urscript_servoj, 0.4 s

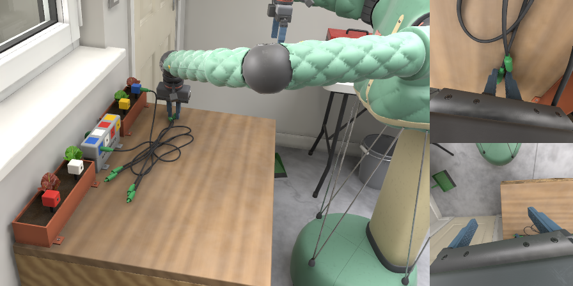R joints 91 41 -75 138 -78 100 -82, 483 -80 302, 0 0 -100, 0 100 0, 110. L joints 89 22 -108 87 96 -64 -37, 821 -41 16, -3 -17 -98, 99 -17 0, 18. Torso joints 633. Camera 777 1308 710, -7 -86 -51, -100 4 8
servoj([1.5940, 0.7154, -1.3102, 2.4033, -1.3610, 1.7446, -1.4340]) # right
rq_move(0) # right
servoj([1.5573, 0.3808, -1.8818, 1.5182, 1.6764, -1.1097, -0.6402]) # left
rq_move(214) # left
set_torso([0.633])

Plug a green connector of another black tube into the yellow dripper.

servoj([1.5570, 0.3803, -1.8819, 1.5178, 1.6758, -1.1097, -0.6312]) # left
rq_move(255) # left
